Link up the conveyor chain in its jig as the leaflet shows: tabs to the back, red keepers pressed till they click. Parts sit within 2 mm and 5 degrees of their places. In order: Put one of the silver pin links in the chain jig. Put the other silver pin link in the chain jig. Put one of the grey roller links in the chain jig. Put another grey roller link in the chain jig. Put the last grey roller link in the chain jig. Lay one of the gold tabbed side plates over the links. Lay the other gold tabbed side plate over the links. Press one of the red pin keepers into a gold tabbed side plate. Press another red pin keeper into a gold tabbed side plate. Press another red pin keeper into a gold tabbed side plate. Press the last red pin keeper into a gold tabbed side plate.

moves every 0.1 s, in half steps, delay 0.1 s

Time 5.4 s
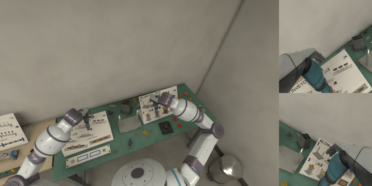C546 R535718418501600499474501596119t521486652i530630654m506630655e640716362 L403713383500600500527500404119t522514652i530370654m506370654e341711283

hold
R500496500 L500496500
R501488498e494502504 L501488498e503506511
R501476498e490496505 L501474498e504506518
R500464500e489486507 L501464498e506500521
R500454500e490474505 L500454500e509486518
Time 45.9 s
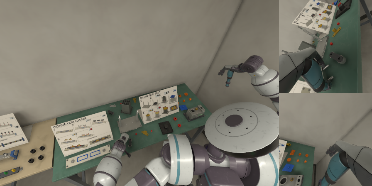C546 R676665448500600499507501600119t521486652i530630654m506630655e750671361 L463780368470594516462504407033t521479653i521406654m509445580e448687233

L496480500501484469500
L496484500499482466500
L493490499499480466500t501494500i501506500m500499499e492462509
L491494500498480464500t500505501i499495501m500501510e489462513
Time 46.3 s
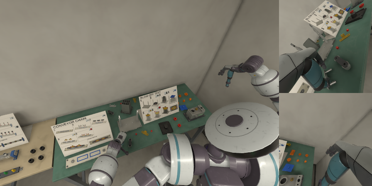C546 R676665448500600499507501600119t521486652i530630654m506630655e750671360 L463776368490599513475510404019t522469652i523415653m509445579e446677235

L494498501498484471500m500501510e489468513
L496500500498490485500
Lm500500507
L500498500500500500500m500500503
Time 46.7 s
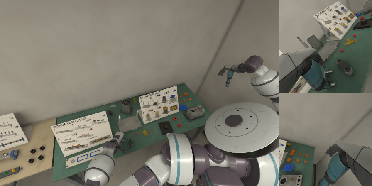C546 R676665448500600499507501600119t521486652i530630654m506630655e750671361 L463776368502599512485512402027t521475653i522409654m509446590e445674236

Lm500500503
L500500500
L500500500
hold
hold
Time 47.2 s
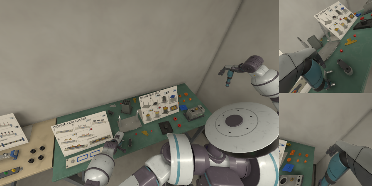C546 R676665448500600499507501600119t521486652i530630654m506630655e750671361 L463776368501599512484512402028t521475653i522409654m509446592e444673237

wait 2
L498500497
L495498480494508501500e497462506
L494494460488516502500e492424518
L492500449483520503500e489412529
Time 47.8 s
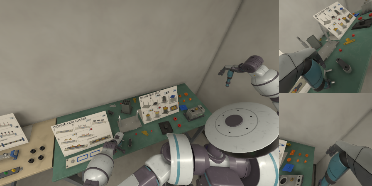C546 R676665448500600499507501600119t521486652i530630654m506630655e750671361 L462775364501600508479508403028t521475653i522409654m509446592e444666238

L491508452483520503500e490432526
L492518470488514502500
L494518490
L489514501
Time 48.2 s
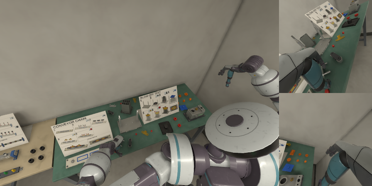C546 R676665448500600499507501600119t521486652i530630654m506630655e750671360 L461778357500600500470500405028t521475653i522409654m509446592e442658242

L482506505
L481502506
L481500506
L479500507
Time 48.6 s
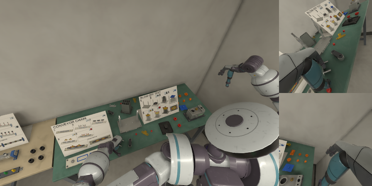C546 R676665448500600499507501600119t521486652i530630654m506630655e750671360 L457779358500600500470500405028t521475653i522409654m509446592e441658243

L477500508
L481500506
L484498504
L489492501
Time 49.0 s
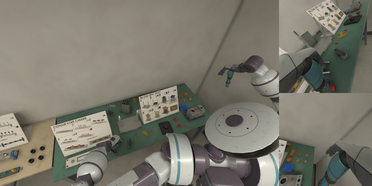C546 R676665448500600499507501600119t521486652i530630654m506630655e750671360 L453779359500600500470500405028t521475653i522409654m509446592e441660243

L494482501t500503500i500497500
L500466500t500506500i500494500e513496481
L502454503t500509500i500491500
L500456521t500511500i499490500
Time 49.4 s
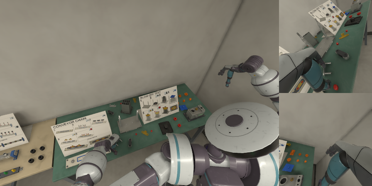C546 R676665448500600499507501600119t521486652i530630654m506630655e750671360 L452772360500600500470500405035t521480653i522404654m509446592e443659240

L501464538
L501472550
L501474547i500498500
L502484531
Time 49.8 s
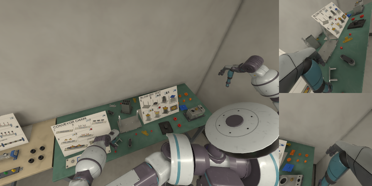C546 R676665448500600499507501600119t521486652i530630654m506630655e750671360 L453766368500600499470499405047t521488653i521397654m509446592e440657246

hold
L500498500
hold
L500500500
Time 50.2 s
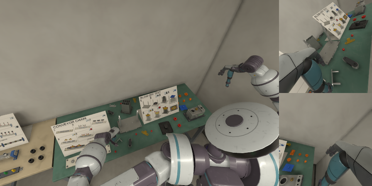C546 R676665448500600499507501600119t521486652i530630654m506630655e750671360 L453765370500600500470500405047t521488653i521396655m509446592e439657247

hold
hold
hold
hold
L503500501500506500500t500495500i500504500
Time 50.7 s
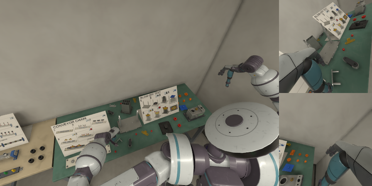C546 R676665448500600499507501600119t521486652i530630654m506630655e750671360 L453765370500600500470500405047t521488653i521396655m509446592e439657247

L504498503501514502500t500491500i500507500
L504498503500524504500t500489500i500510500e497526499
L504498502500530504500t500488500i501511500
L505500504500534504500t500490500i501511500
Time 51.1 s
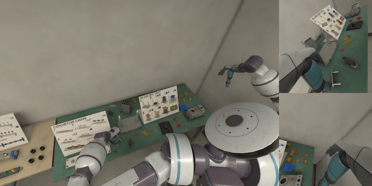C546 R676665448500600499507501600119t521486652i530630654m506630655e750671360 L453765370498600500459499409035t521480653i521404655m509446592e439661247

L505498504500538504500t500491500i501511500
L504498503499538507500t500492500i501511500
L504498502499538507500t500492500i501511500
L505500502498538505500t500491500i500505500
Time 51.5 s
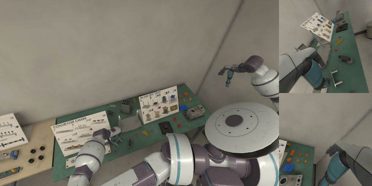C546 R676665448500600499507501600119t521486652i530630654m506630655e750671360 L454764371494600502437497422017t521469653i523417655m509446592e437665250

L505500502498540505500t500496500i500505500
L503498501498540505500t500498500i500502500e487516526
L503498501498538505500t500501500i500501500
L503498501497538506500t501495499i501506499m500500499
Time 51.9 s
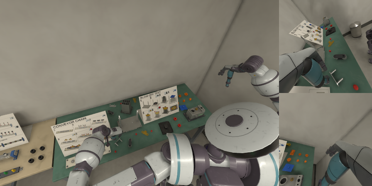C546 R676665448500600499507501600119t521486652i530630654m506630655e750671360 L455764371491599504418494443009t521463653i523423655m509446592e435668254

L504500500497538506500t500499500i500501500m500500501
L504500503497538506500
L503500501496538505500t500495499i501505499m500500499e486510533
L503498501496538505500t500500501i500499500m500499500
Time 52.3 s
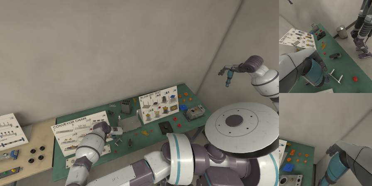C546 R676665448500600499507501600119t521486652i530630654m506630655e750671360 L455764371487599505406490466006t522461653i524425655m509446593e432669261

L502498499498538505500t500499500i500501500
L503498501498538505500i499496501m500500501
L503500498497538506500
L504500500497538506500
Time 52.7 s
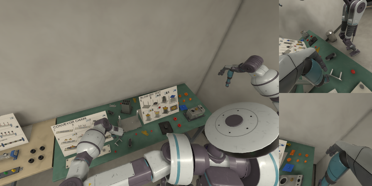C546 R676665448500600499507501600119t521486652i530630654m506630655e750671361 L456764371486599508401487489004t522460653i524426655m509445593e430670265

L503500501497538506500
L503500501497538506500e490504535
L502502499495538507500
L502502499495538507500
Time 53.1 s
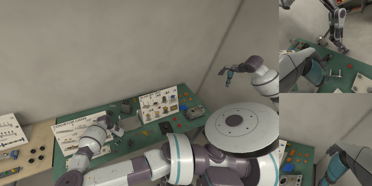C546 R676665448500600499507501600119t521486652i530630654m506630655e750671361 L456764371484598511404482520005t522460653i524424655m509446593e428670273

L502502499497538506500
L503502501497538506500
L503504501497538506500
L503506501497534506500e493504525
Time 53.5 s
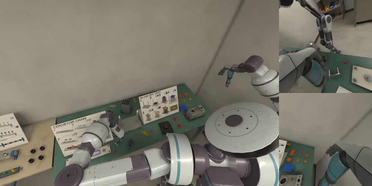C546 R676665448500600499507501600119t521486652i530630654m506630655e750671361 L457764371483598513413479545005t522460653i524424655m509446593e426669279

L502506499497526506500
L502506499498516505500
L502508499499510503500
L500506500
